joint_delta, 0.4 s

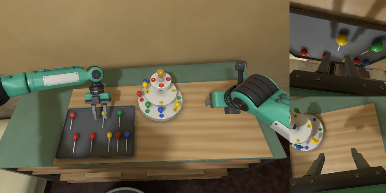R joints 121 57 -119 113 89 -60 36, 612 -277 243, 41 14 -90, 33 -94 0, 70. L joints 83 42 -102 89 122 -91 63, 505 205 61, -61 -21 -76, 33 -94 0, 38. Torso joints 609. Base. Camera 246 -153 763, 51 22 -83, 31 -95 -7

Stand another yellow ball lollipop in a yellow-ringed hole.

L485494498489492508491492 B500500500
